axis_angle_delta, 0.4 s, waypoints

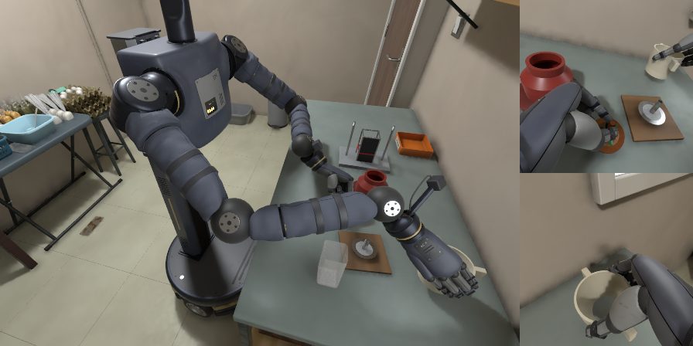R 792 -183 918, 48 42 -77, 66 -75 0, 84, tips 15 -1 125, 21 100 126, 4 96 126, -12 94 121, -27 94 107. L 556 -40 874, 31 -68 -67, -91 -42 0, 1, tips 16 -35 125, 16 -57 125, 7 -45 64, -10 -42 56, -22 -42 51. Base. Camera 518 -604 1428, -29 71 -64, 93 37 -2

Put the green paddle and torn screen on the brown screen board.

right position: 0.0 0.0 0.0; gripper: 6.9; thumb: 0.0 2.6 0.1; index: -0.1 -1.6 0.4; middle: 0.1 -1.2 -0.1; little: -0.1 0.1 0.0
left position: -0.1 0.0 -0.9; gripper: 0.0; thumb: 0.1 -0.9 -0.2; index: 0.1 0.9 -0.3; middle: 0.0 0.0 0.0; ring: 0.0 0.1 0.0; little: 0.0 0.0 0.0
base: 0.0 0.0 0.0
